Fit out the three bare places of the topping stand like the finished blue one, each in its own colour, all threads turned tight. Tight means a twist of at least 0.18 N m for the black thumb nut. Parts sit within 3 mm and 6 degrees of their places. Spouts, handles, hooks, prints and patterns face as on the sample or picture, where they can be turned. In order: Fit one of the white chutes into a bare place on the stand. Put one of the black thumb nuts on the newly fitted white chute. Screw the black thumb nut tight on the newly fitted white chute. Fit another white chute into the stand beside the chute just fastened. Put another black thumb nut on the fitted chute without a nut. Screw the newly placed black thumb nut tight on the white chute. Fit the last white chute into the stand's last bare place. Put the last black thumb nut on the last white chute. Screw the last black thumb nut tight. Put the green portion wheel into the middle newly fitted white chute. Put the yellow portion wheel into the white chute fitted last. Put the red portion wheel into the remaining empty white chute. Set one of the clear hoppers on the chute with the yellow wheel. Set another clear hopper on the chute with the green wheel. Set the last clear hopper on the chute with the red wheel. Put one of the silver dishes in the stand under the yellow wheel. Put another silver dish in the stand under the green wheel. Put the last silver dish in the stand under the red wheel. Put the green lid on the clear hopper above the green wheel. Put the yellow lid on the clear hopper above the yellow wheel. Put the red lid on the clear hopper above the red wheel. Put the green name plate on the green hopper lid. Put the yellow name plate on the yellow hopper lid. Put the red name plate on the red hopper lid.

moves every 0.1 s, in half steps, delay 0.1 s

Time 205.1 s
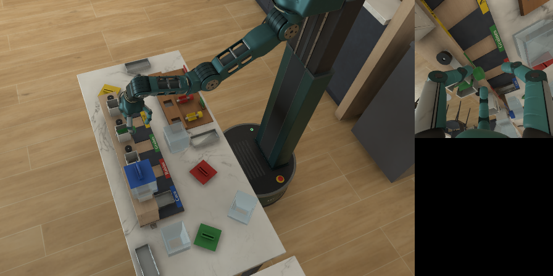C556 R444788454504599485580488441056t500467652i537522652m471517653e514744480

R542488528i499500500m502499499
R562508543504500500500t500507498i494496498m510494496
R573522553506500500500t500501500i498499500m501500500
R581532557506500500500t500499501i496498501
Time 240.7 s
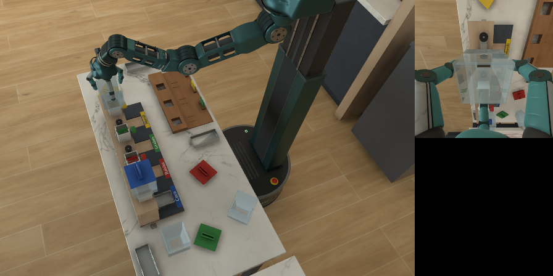C556 R418767480500600499599500488093t500443652i550529653m457525653e495735492

R500500498i482483497
Ri482483497
Rt500508500i491491500m508495499
R500500500t500499500i499500500m500500501
Ri501500500m499500500
Rt500499500i501501500m499501500
Rt500498500i501501500m498501500
Rt500498500i502501500m498501500
Rt500492500i507504500m489506500
Rt500492500i509505500m487508500
Rt500495500i506503500
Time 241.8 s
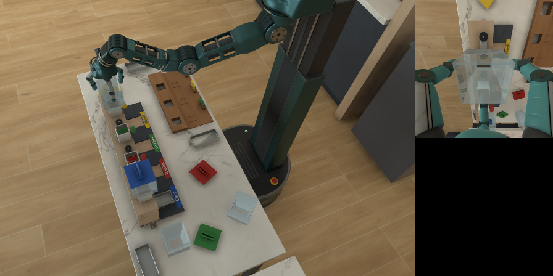C556 R418767480500600499599500488105t500437652i554531653m451528653e495734492

Ri501501500
hold
hold
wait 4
R500482500t500496500i502501500m497502500
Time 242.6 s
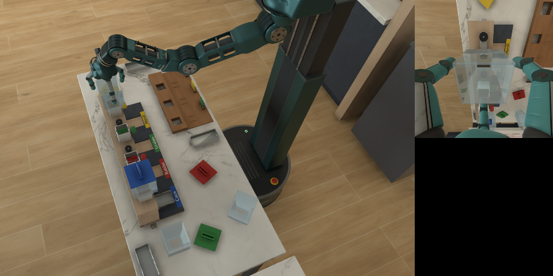C556 R418767480500600499599500488116t500434652i558533653m443533653e495734492

R500464500
R500448500t500497500
R504446498500498500500
R514448488500496500500
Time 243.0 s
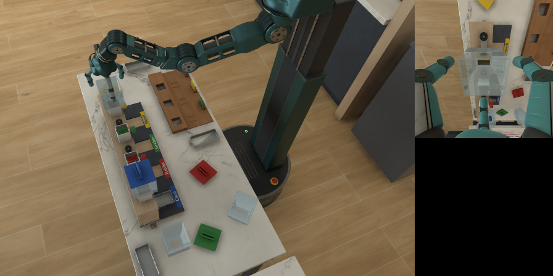C556 R418757480500600499599500488121t500431653i559534653m440535653e493729491

R528460476500494500500
R550480460500492500500
R571502447500490500500
R583516437500488498500
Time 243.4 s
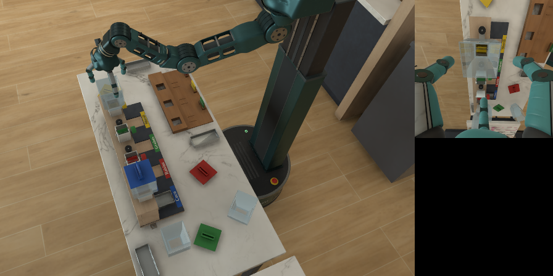C556 R428752473499600499600501494121t500431653i559534653m440535653e496735487

R587522433500488498500
R587526433502488498500
R587528435502488498500
R587528435500488498500
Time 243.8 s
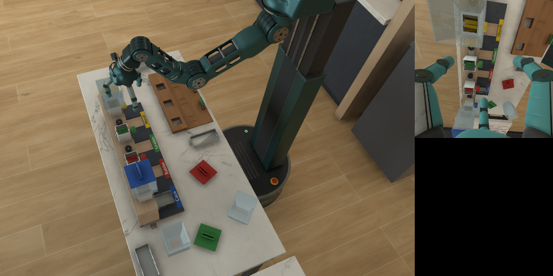C556 R444757460500600500600500502121t500431653i559534653m440535653e506747478

R587528433500488498500
R585528435500488498500
R585528435500488498500
R585528435500488500500
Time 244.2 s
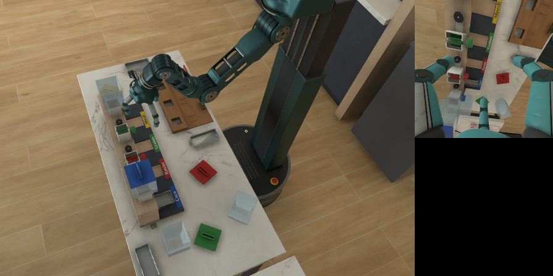C556 R462763446500600500599500511121t500431653i559534653m440535653e517756471

R585528435500488500500
R585528435500488498500
R585528435500490498500
R585528435
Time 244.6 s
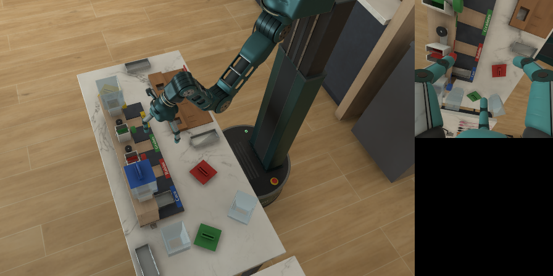C556 R481769432500600500598500519121t500431653i559534653m440535653e530762465

R585528435
R585528435
R585528435500502500500
R585530435500504500500
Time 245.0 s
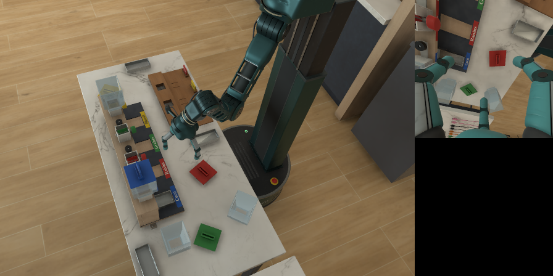C556 R499775418500600500598500520121t500431653i559534653m440535653e542765459

R585530435500506498500
R585528435
R585526435500504500500
R585526437498504500500
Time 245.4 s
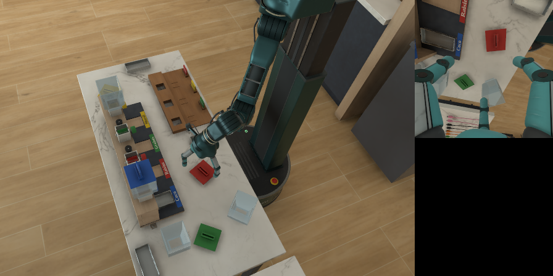C556 R519782403500600500599500516121t500431653i559534653m440535653e553765454

R585528437498506500500
R585528435
R583528435500504500500
R583528437500504498500
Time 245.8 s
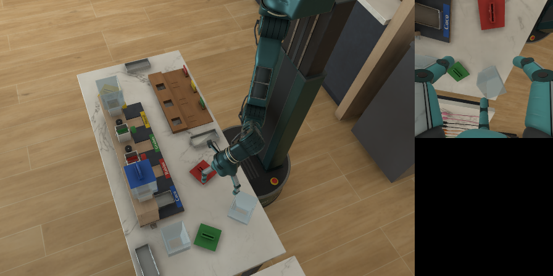C556 R537788389500600500599500513121t500431653i559534653m440535653e563762448

R577528441500504498500
R562528451498504500500
R546528464498504500500
R528530480
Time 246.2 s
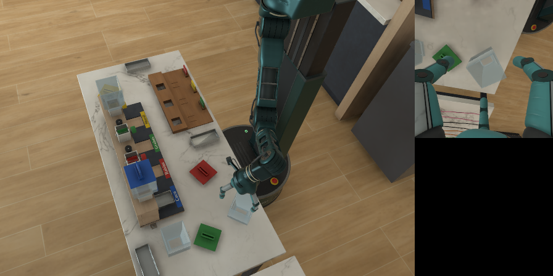C556 R551794378500600500600500510121t500431653i559534653m440535653e570757443

R512528492
R502518500
hold
R498500500
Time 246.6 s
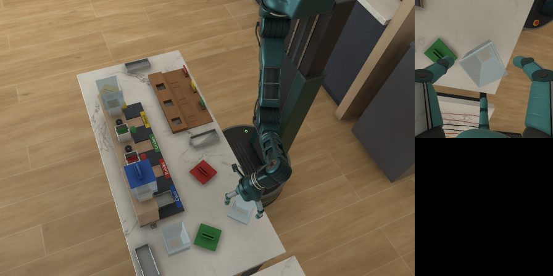C556 R553798377500600500600500510121t500431653i559534653m440535653e571757443

hold
R500502500
R498520502
R496540502
R496550502
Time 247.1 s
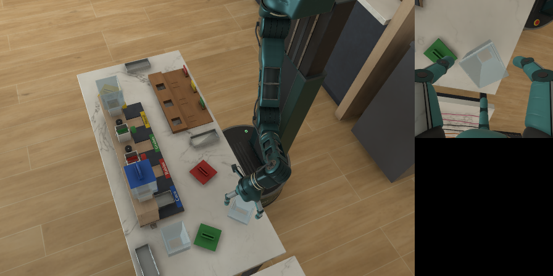C556 R552802377500600500600500510121t500431653i559534653m440535653e571758444

R500550500
R500542502
R500528502
R500514500
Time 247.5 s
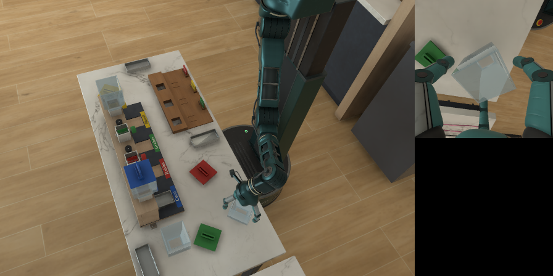C556 R552810378500600500600500510121t500431653i559534653m440535653e571760445

hold
hold
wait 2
Rt500505500i499499500m502499500
Rt500507500i497498500m504498500
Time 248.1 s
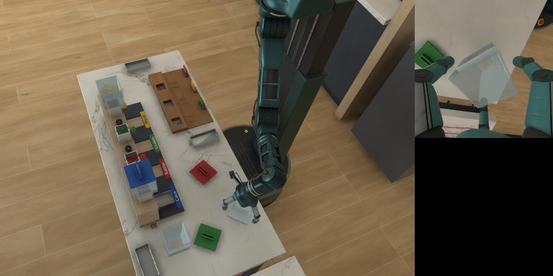C556 R552811377500600500600500510119t500433653i559534653m441534653e571760445

hold
Ri497498500m504498500
Ri496498500m504498500
Rm504498500
Rt500501500i496498500m504498500
Rt500502500i496498500m504498500
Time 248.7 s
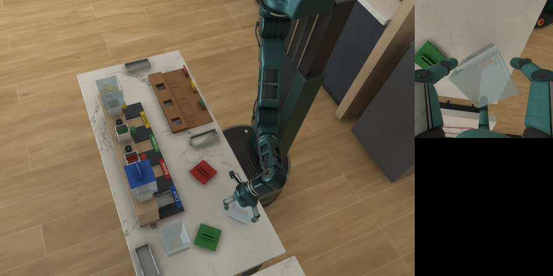C556 R552811377500600500600500510105t500438653i552530653m448530653e571760445

Rt500503500i496498500m504498500
Rt500503500i496498500m504498500
Rt500503500i496498500m504498500
Rt500503500i496498500m504498500
Rt500499500i496498500m499500500
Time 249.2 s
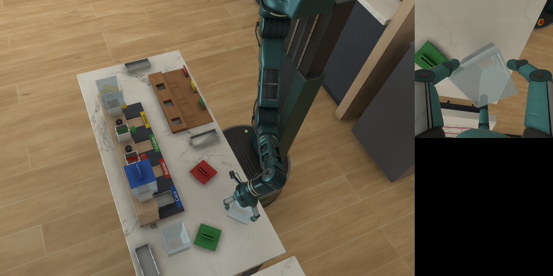C556 R552811377500600500600500510097t500441652i547527653m450529653e571760445

Ri496498500
Ri500500499
Rt500507500i493496499m509495500
Rt500514499i485492498m517490498
Rt500519499i479488497m523487497
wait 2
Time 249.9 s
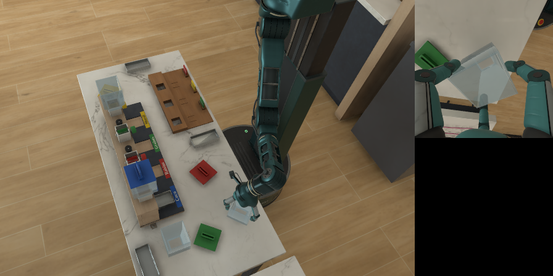C556 R552811377500600500600500510092t500443653i544525652m452528652e571760445

hold
R498482502500502502500
R492462504
R472448516500504500500
R446446531500508500500
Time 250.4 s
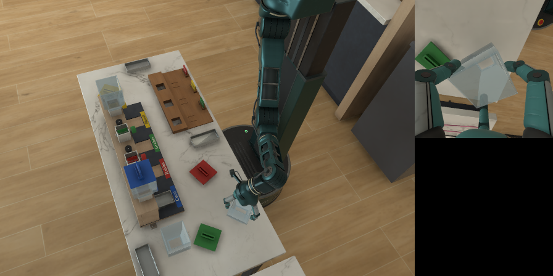C556 R551807378500600500600500509092t500443653i544525652m452528652e570760445

R426450543500512500500
R416456549500512500500
R411458553502512500500
R411460553502510500500
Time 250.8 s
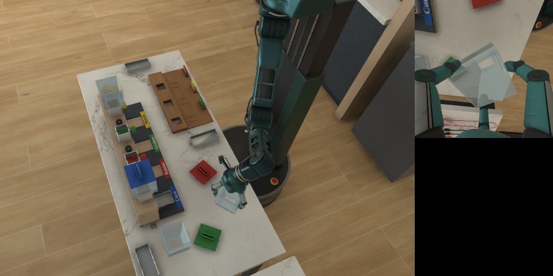C556 R532795389500600500600500499092t500443653i544525652m452528652e561763449

R411460551500510500500
R411460551500512500500
R411460551500512500500
R411460551502512500500
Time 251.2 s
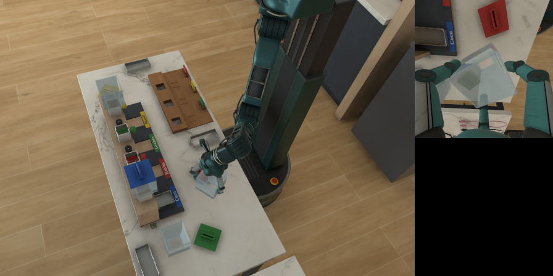C556 R516788398500600499600500492092t500443653i544525652m452528652e551763452

R409460553502512502500
R411460551500512502500
R411460551500512500500
R411460553500512500500
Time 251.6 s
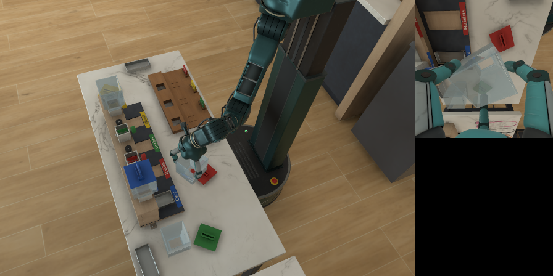C556 R494778411500600500598500482092t500443653i544525652m452528652e539759454

R411460553500514500500
R411460551500516502500
R411460551500518502500
R411460551500520500500
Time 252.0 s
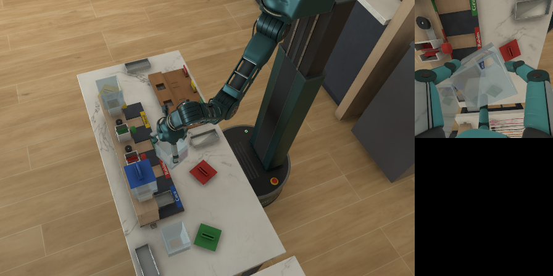C556 R475770422500600499596500471092t500443653i544525652m452528652e527753456

R409460553500520500500
R409462553500520502500
R409462553500520502500
R411464551500520500500
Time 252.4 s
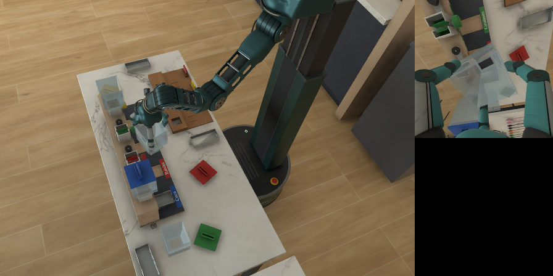C556 R458763432500600500591500459092t500443653i544525652m452528652e514742460

R411468551500518500500
R411474551500518502500
R420484547500516502500
R434494539500514502500
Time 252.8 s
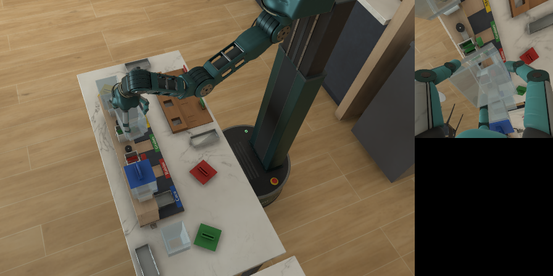C556 R440757443500600500585500447092t500443653i544525652m452528652e503728466

R456512528500512502500
R474524514500510502500
R488526506
R496520500
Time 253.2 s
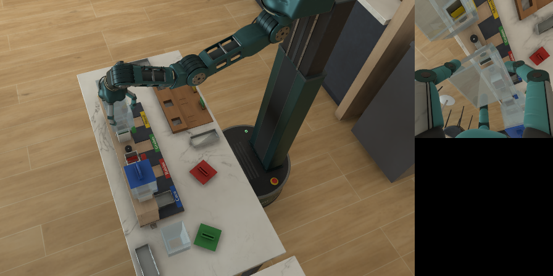C556 R431761448500600500580500440092t500443653i544525652m452528652e500723468

R500512500
hold
hold
hold
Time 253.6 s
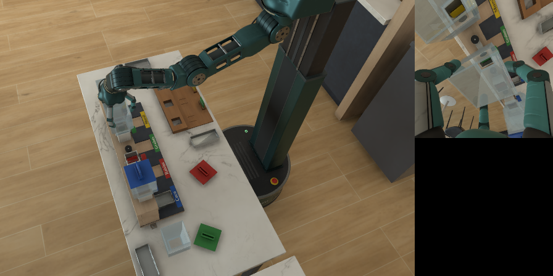C556 R431762448499600500580500440092t500443653i544525652m452528652e500724468

hold
R502502498
R502504500
R502504500500498500500
R502504500
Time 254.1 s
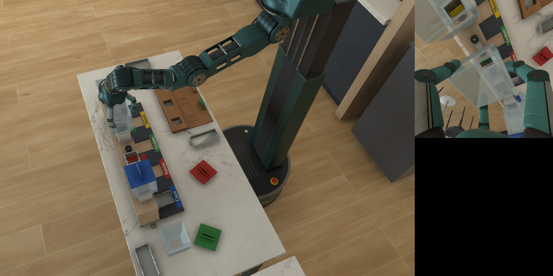C556 R431763448499600500580500440092t500443653i544525652m452528652e500725468

hold
hold
hold
R500502502500500498500
R500504502
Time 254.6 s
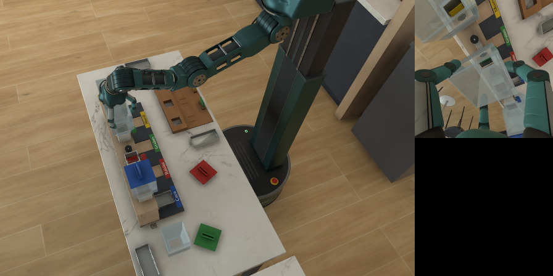C556 R431764448500600500581500441092t500443653i544525652m452528652e500725468

R498506502
R500508500
R500510500
R502510500
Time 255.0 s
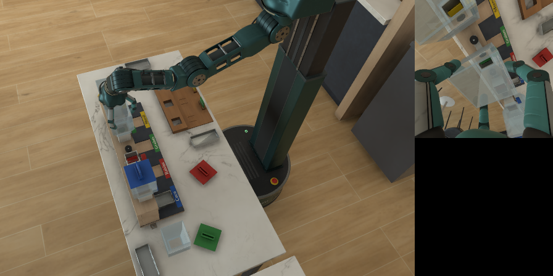C556 R431766448500600500581500441092t500443653i544525652m452528652e500726469

hold
R500502502
hold
hold
R500500500t500512499i486493498m516490498
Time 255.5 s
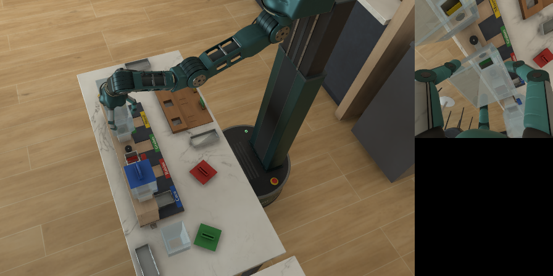C556 R431767448500600500581500441095t500442652i545526652m451528652e501727469

Rt500504500i495497500m505497500
Rt500499500i501500500m499500500
Rt500499500i501501500m499501500
Rt500498500i501501500m499501500
Rt500498500i502501500m498501500
Rt500495500i506504500m495503500
Rt500491500i512507500m491505500
Rt500494500m494504500
hold
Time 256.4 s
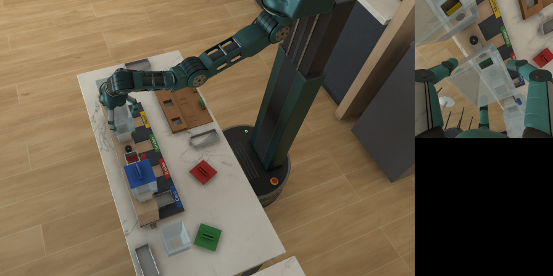C556 R431767448500600500581500441114t500433653i555532653m443533653e500727469

Ri502501500
Rt500501500
hold
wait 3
R500482500t500497500i503502500m497502500
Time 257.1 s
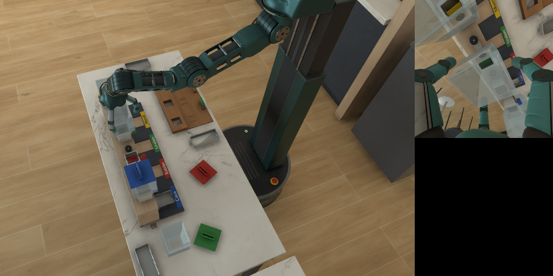C556 R431767448500600500581500441116t500434652i557533653m443533653e500727469

R500464500
R500450500t500497500m498501500
R504448498502498500500
R516448486502490500500
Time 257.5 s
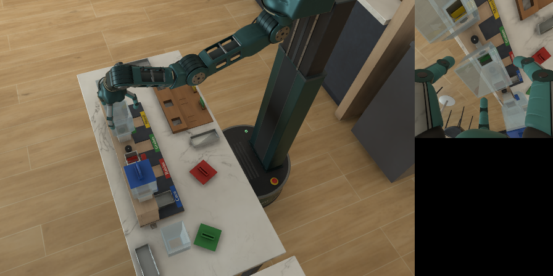C556 R431756448500600500581500442122t500431653i560535653m440535653e500722468

R532454470500482500500
R552468451500474500500
R569480435500470498500
R579492429500468498500
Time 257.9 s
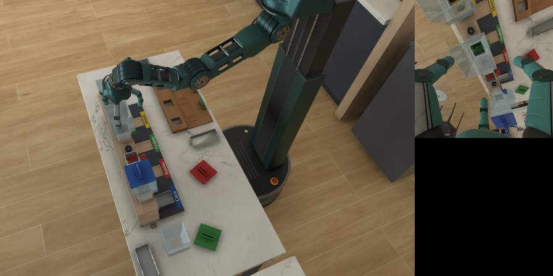C556 R443750436500600500591500459122t500431653i560535653m440535653e504726462

R581496427500468500500
R581500427500468500500
R581500427500468498500
R579502429500468498500
